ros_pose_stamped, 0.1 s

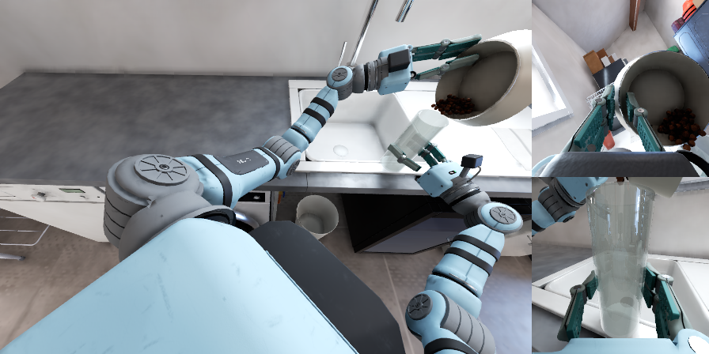R 592 46 998, 41 91 -6, 91 -41 0, 63. L 642 80 1201, 56 -75 36, -57 -66 -50, 18. Camera 69 52 1375, 38 40 -83, 73 -68 0
right_pose: {position: {x: 0.5917, y: 0.0457, z: 0.9979}, orientation: {x: -0.610, y: -0.394, z: -0.576, w: 0.374}}
right_gripper: {position: 0.0627}
left_pose: {position: {x: 0.6416, y: 0.0801, z: 1.2014}, orientation: {x: 0.417, y: -0.384, z: 0.810, w: 0.152}}
left_gripper: {position: 0.0179}

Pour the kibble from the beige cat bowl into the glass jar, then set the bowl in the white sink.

right_pose: {position: {x: 0.5913, y: 0.0456, z: 0.9985}, orientation: {x: -0.610, y: -0.393, z: -0.577, w: 0.374}}
right_gripper: {position: 0.0530}
left_pose: {position: {x: 0.6383, y: 0.0821, z: 1.2013}, orientation: {x: 0.401, y: -0.374, z: 0.822, w: 0.152}}
left_gripper: {position: 0.0000}
